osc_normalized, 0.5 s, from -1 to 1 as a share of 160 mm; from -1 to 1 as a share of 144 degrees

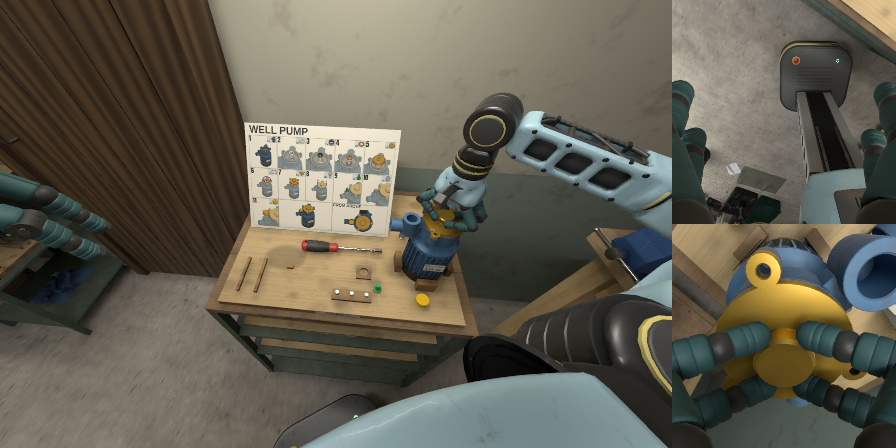R 348 -388 1004, 0 0 -100, 95 32 0, 13, tips 19 -14 108, 19 14 108, -19 13 108, -19 -12 108. L 362 195 1205, 0 0 -100, 0 -100 0, 112, tips 19 66 131, 19 -66 131, -19 -66 131, -19 66 131. Base. Head -24 49. Camera 124 -33 1396, 60 -27 -75, -41 -91 0

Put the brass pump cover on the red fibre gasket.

[-0.001, 0.004, -0.005, 0.000, 0.000, 0.000, 0.64, 0.000, -0.078, 0.043, 0.000, 0.116, 0.072, 0.000, 0.097, 0.061, 0.000, -0.096, 0.057, 0.000, 0.000, 0.000, 0.000, 0.000, 0.000, -1.00, 0.000, 0.000, 0.000, 0.000, 0.000, 0.000, 0.000, 0.000, 0.000, 0.000, 0.000, 0.000, 0.000, 0.000, 0.000, 0.000, 0.000]
